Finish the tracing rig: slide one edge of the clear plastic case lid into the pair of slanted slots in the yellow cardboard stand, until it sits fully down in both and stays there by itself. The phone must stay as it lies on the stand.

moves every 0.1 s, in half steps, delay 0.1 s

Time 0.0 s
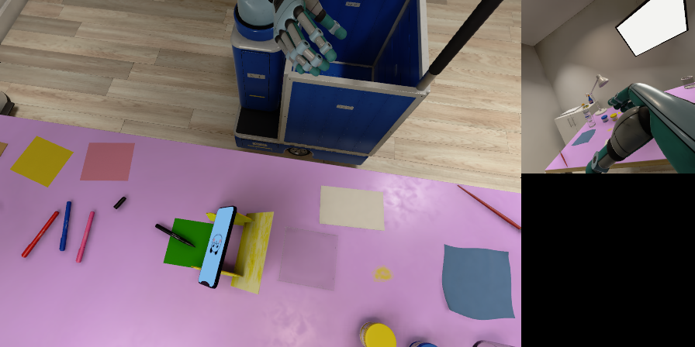C569 R537614360577537449462462416114t518487647i525624648m505625649r485625645l467623622e498546503

hold
Rt500498500i500503499m500501500
Rt500490496i500512494m500507496r500503498l500501499
Rt499480490i500520488m500515491r500512493l499507496
Rt502475483i500524482m500523483r500522485l498516488
Rt501479483i500520482m500523482r500524482l498521483
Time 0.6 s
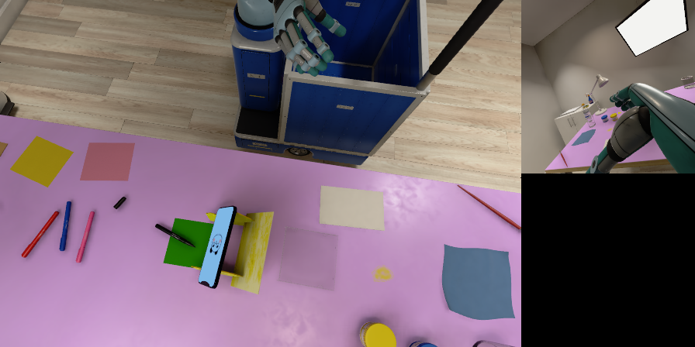C569 R537614360577537449462462416114t518468638i525642638m505639640r485637638l466628619e498546503

Rt502488488m500514487r500514488l498519482
Rt497495494i500505494m500507493r500507493
Rt499498497r500505495
Rt499500499i500498501m500500501r500502499l499502498
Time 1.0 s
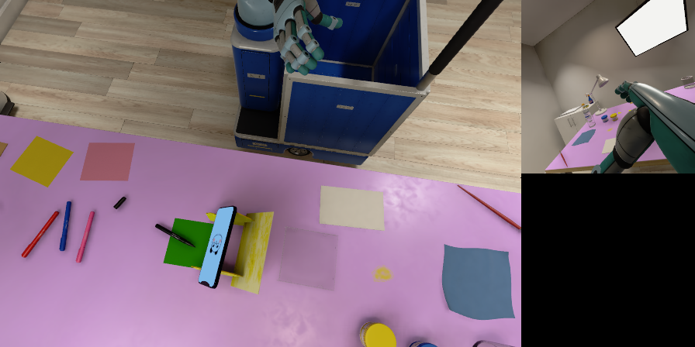C569 R537614360577537449462462416114t517457625i525654626m505654626r485653624l465646603e498546503

R501504488499502506500t501504503i500494505m500496504r500495505l502495506
R502512470496506516500t500507508i500491509m500492508r500490509l502491509
R505524442493512527500t500510510i500489510m500490509r500488510l502489510
R506534416489518541500t500511508i500489509m500489509r500489509l501496504
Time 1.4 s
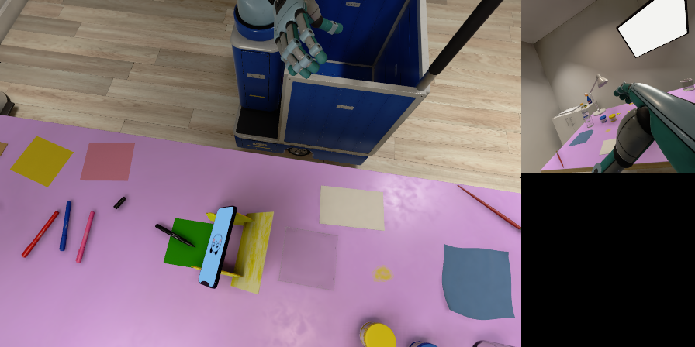C569 R537616356573542446463458417114t518463633i525645634m505647634r485645631l466637612e497546500

R509542394488524551500t500511507i500494505m500494505r500495504l500497503
R510546380489528559500t500508505i500495504m500494504r500496503
R513548373490530565500t500504503i500498500m500499500
R515550371492532568500t500504502i500492503m500496501
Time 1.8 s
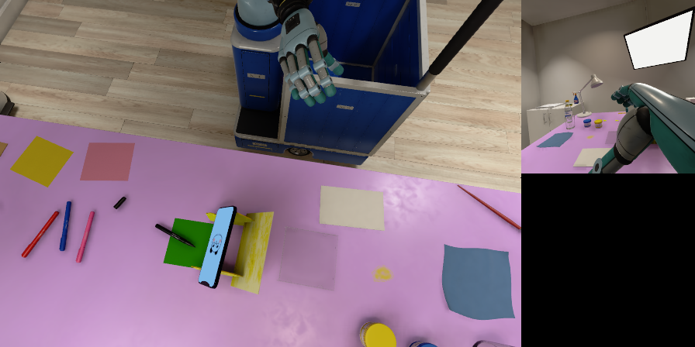C569 R537624337550557434468442425114t518475640i525637640m505639640r485638637l466634614e498548483

R517548371496534570500t500493496i500499501m500498502
R517548371500534570500t500497497
R519546375504536571500t500501500i500504498m500502500
R519544377506536569500t500514505i500496501m500498499
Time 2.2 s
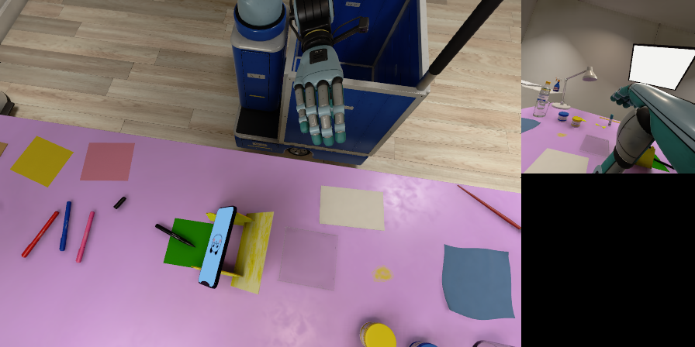C569 R538631315512568428480430431114t518473638i525636641m505638642r485637637l466634614e506549460

R520542382512536568500t501500500i500499500m500499500
R520544384518536567500t500501500
R519544388525536563500t500506502i500497501m500498501
R519546389529536560500t500519506i500492503m500495501
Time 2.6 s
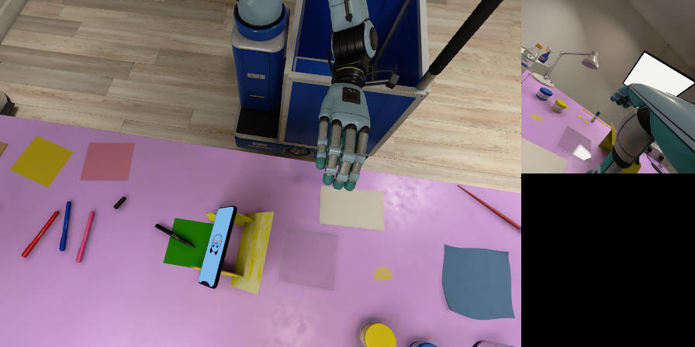C569 R539638296472571436492431428114t518479641i525634641m505636641r485637637l466634614e518554437

R517544393534534552500t500499500i500501500m500500501
R518542397539532547500t500490497i500505499m500502500
R516540399541530543500i500506498
R514542401546528540500
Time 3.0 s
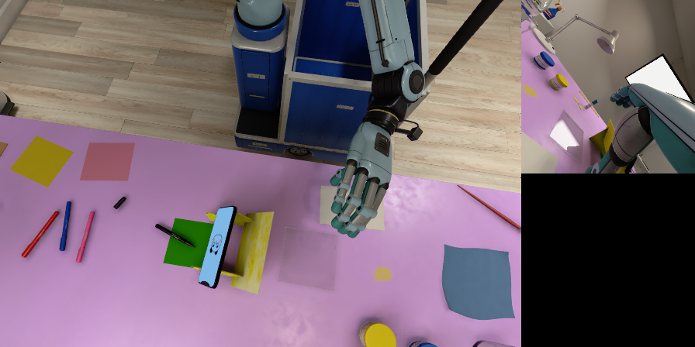C569 R540645280442570459494446416114t518477641i525636642m505636642r485637637l466634614e531565416

R510544400550526536500t500498499e557622380
R501548407553524530500e546640385
R490554418555522525500e536654387
R476560431554520519500e523650394
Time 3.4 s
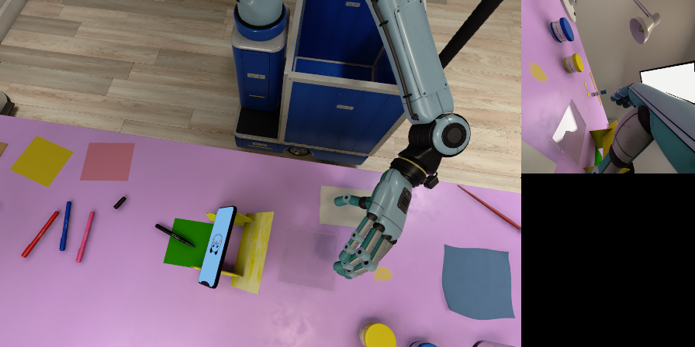C569 R540652266426566489489471405114t518475640i525636641m505636642r485637637l466634614e539586396

R460566445551514512500
R448566462539510507500
R448562478526504505500
R455554489
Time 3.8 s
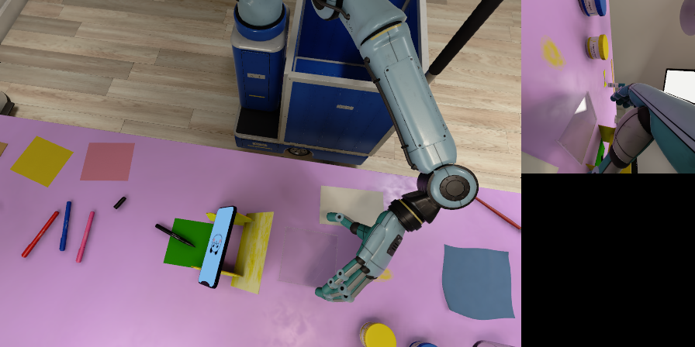C569 R532663260422562511482495402114t518475640i525636641m505636642r485637637l466634614e539603383

R468544496
R478534499500500500500
R486524500
R492514501
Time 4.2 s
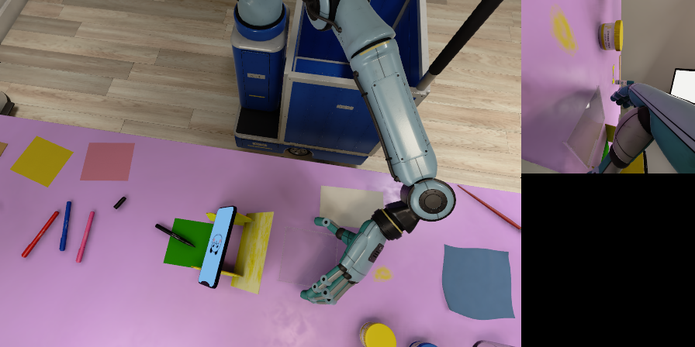C569 R528669259422561512482496402114t518475640i525636641m505636642r485637637l466634614e538605382

R498508502
hold
hold
R500500500
hold
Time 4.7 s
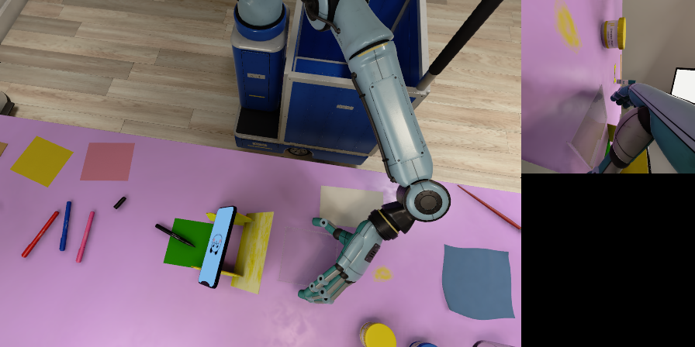C569 R528671259422562512482496402114t518475640i525636641m505636642r485637637l466634614e537605382

hold
R500506502
R502512502500498500500
R502518502
R502518502
R502518500
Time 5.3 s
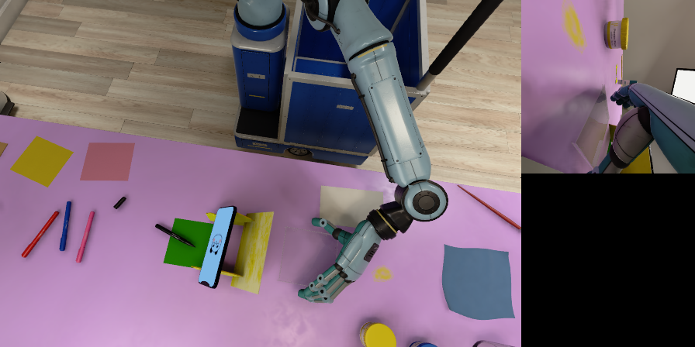C569 R528673260422562511483496402114t518475640i525636641m505636642r485637637l466634614e537606382

R502516500
hold
hold
hold
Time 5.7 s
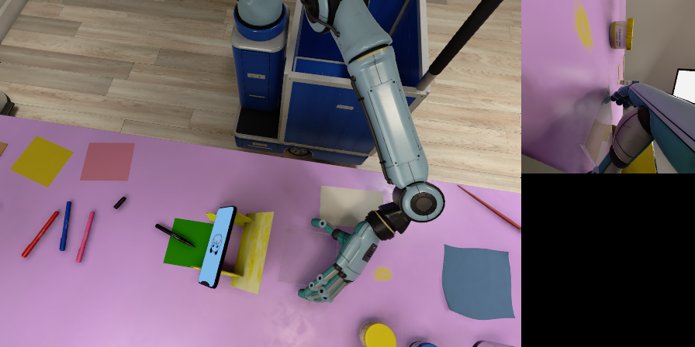C569 R528675260422562511483496401114t518475640i525636641m505636642r485637637l466634614e538607381

Rt500503502i500497502m500497502r500496502l500497503
Rt500507504i500493504m500494504r500493505l500493505
Rt500510506i500494504m500491506l500495503
Rt500505503i500495503m500495503r500496503l500495503
Ri500496503m500496503r500495502l500496503
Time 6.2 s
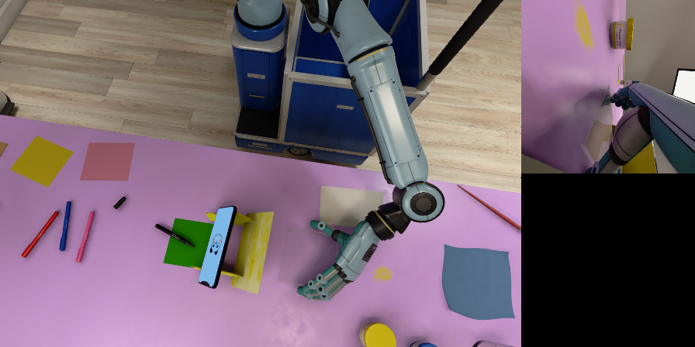C569 R528675260422562511483496401114t517482645i525630645m505629647r485631642l467628619e538607381

Rt501502501i500499501m500499500
Rt501505501i500498500m500498500
Rt501508503i500495501m500497501
Rt501508502r500495501l500496502
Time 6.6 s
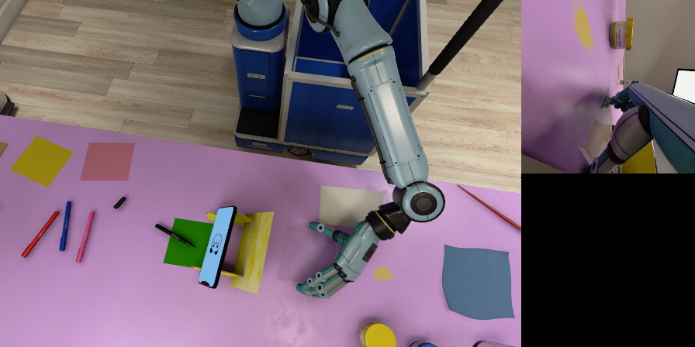C569 R528675260422562511483496401114t517484645i524626648m505627647r485627643l467624621e538606382

hold
Rt501507502i501500500
Rt501505502
Rt501504501i501501499
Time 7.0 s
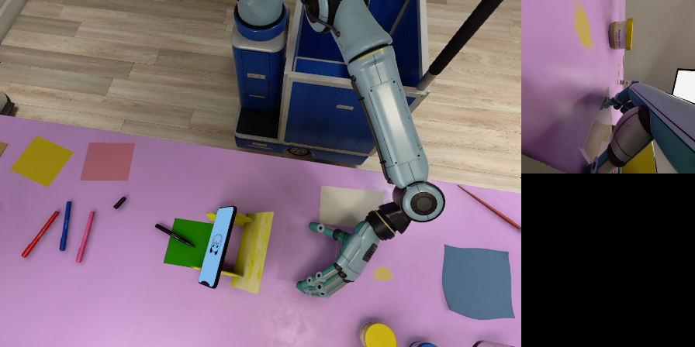C569 R528675260422562511483496402114t517484646i524625648m505625649r485622644l467621623e538606382

Rt501503501m500501500
R498502502500498500500i501502499
R498502500500492500500t501502501
R496502502500484500500
R496502500500474500500
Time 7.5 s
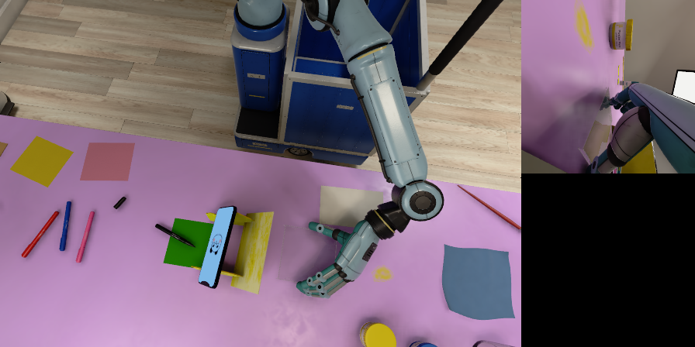C569 R528675260422561508487496401114t517483645i524625648m505625649r485622644l467621623e537605383

R494502501500466500500
R494502499500460500500
R492502501500456500500
R492502501500452498500
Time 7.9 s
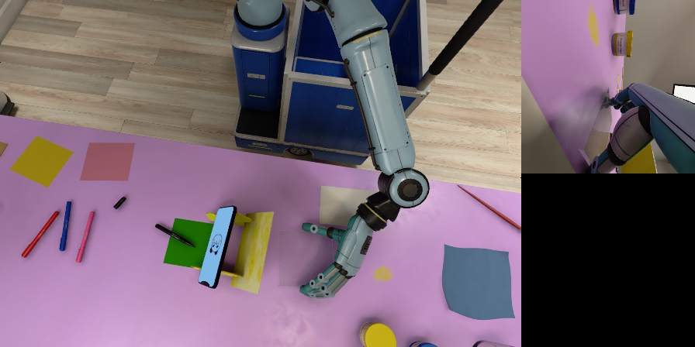C569 R527675259421561492507496400114t517483645i524625648m505625649r485622644l467621623e533596388

R491502505500452498500
R493502509500452498500
R498502518500452498500
R504502535502460498500
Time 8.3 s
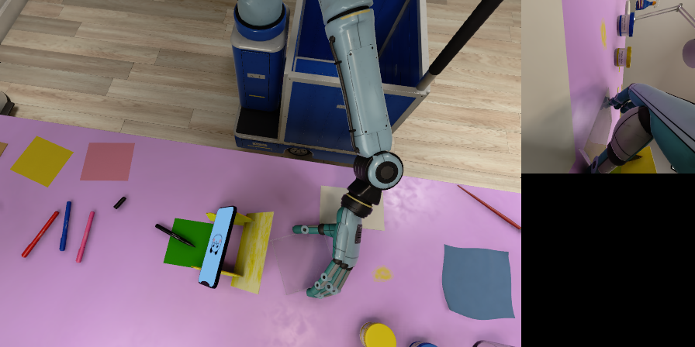C569 R526675259426561471533496406114t517483645i524625648m505625649r485622644l467621623e527587395

R506502551502470498500
R509502563502486500500
R506502569500498500500
R504502571500510500500e503478543
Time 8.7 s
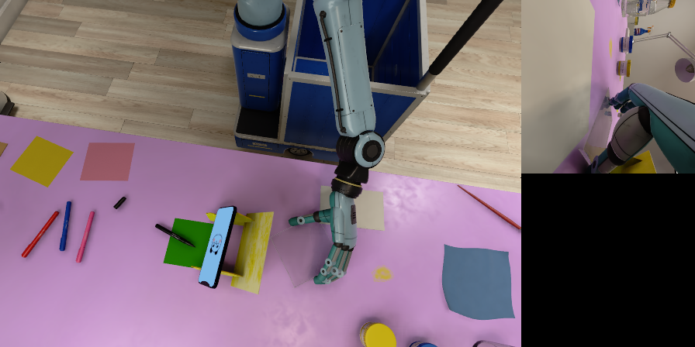C569 R528675267430561463544496411114t517483645i524625648m505625649r485622644l467621623e524580403

R496502570500516500500e505482539
R492502570502524500500
R488502567502528500500
R488502563502536500500
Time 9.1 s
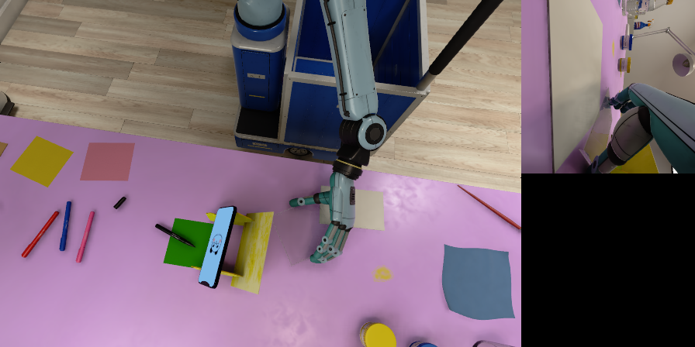C569 R527675279427562470535496406114t516484645i524625648m505625649r485622644l467621623e525577409

R487502561500540500500
R487502555500546500500
R490502549502548500500
R491502541502550502500
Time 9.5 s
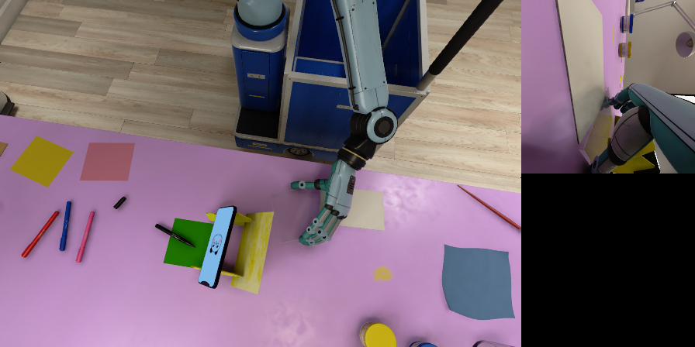C569 R524675288423562487513495401114t516484645i524625648m505625649r485622644l467621623e528577409

R496502538502550502500
R498502536502550502500
R498502534502550500500
R498502534502550500500
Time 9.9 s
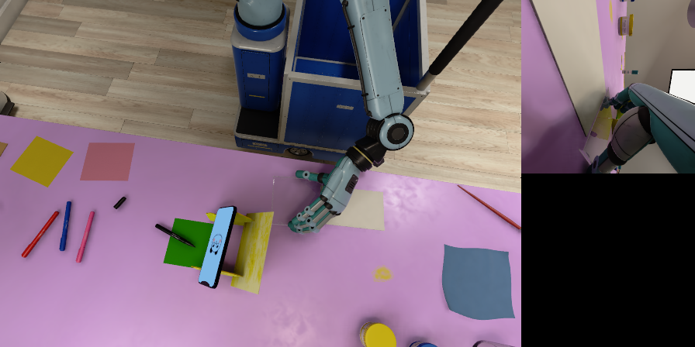C569 R523675295422562508486495401114t516484645i524626648m505625649r485622644l467621623e532580406

R500502534502550500500
R501502538502550502500
R503502541502550502500
R505502543502550500500
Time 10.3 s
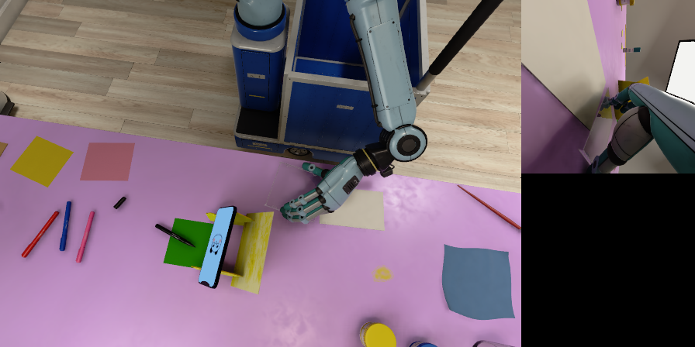C569 R523675302427562529460495408114t516484645i524626648m505625649r485622644l467621623e536584401

R505502545502550500500
R505502545502546500500
R503502541502542500500t502502501i501504499
R504502535504534500500t501501500i500501500
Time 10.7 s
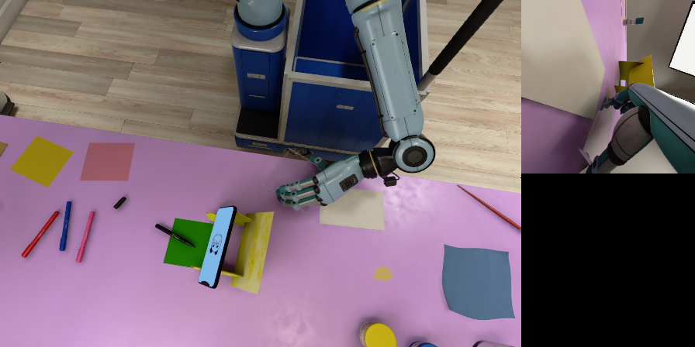C569 R524675309437562546438495421114t516484646i524626647m505625649r485622644l467621623e537588397

R503502527502526500500t500499500
R502500516502516500500m500501499r500501500l500501499
Rt499498499i500499500m500502499r500502500l500502499
R502498504502504500500t500498499i501500500m500502499r500502500
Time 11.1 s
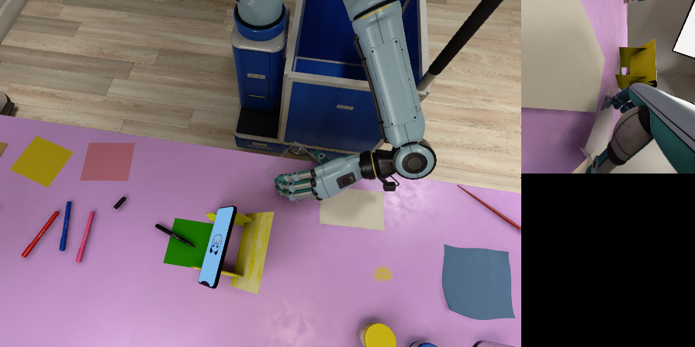C569 R525675313442562553430496429114t516483645i524628647m505626648r485623644l466621623e538590396

R502500502t500496497i501503498m500504498r500504500l500504498
Rt501494496i501508495m500507496r500508497l500508495
Rt499492495i501509493m500509494r500513493l500510493
Rt500496497i501509493r500508495l500508494
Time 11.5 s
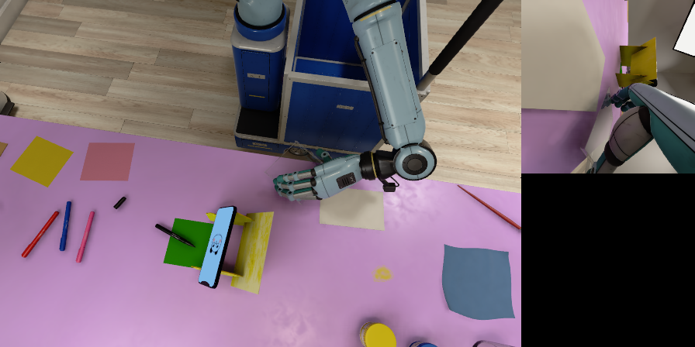C569 R525675313442561554430496429114t516477641i525634642m505633644r485632641l466630618e538590395

Rt501498499i500503498r500506496
R500496500t502500500i500500501
R500486502498498500500t501500500i500498502r500501499
R502474504494496501500
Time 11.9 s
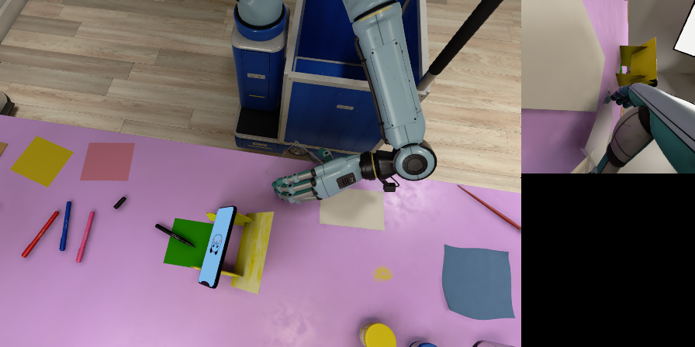C569 R525675313442562554430496429114t518475640i525637641m505637642r485637638l466634615e538590396

R503468510485490504500
R506468517477484505500t501502501i500497502m500499501r500498501l500498501
R507474525469478508500t501505503i500494504m500495504r500495504l500495504
R506478531465474508500t500508505i500491505m500492505r500491505l500492506e495450578
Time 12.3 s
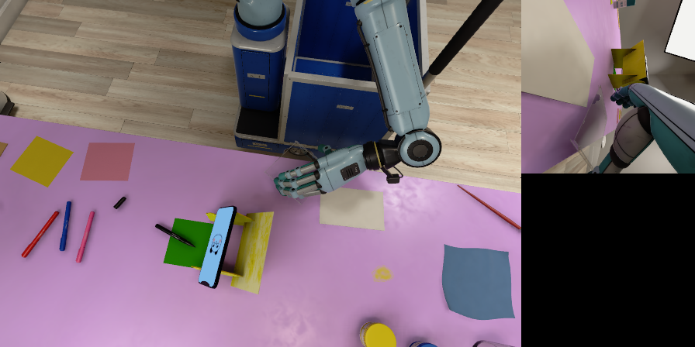C569 R525670315437565542435486425114t518477641i525634643m505635643r485635639l466632616e537583403

R508482537463472508500t500510506i500490506m500489506r500489506l500491507
R507486541463470508500t500509505i500489505m500489504r500489504l501491506
R507492543463470506500t500509503i500489503m500489502r500489502l501491505
R506498547463470504500t500510502i500489501m500489501r500489500l500492504
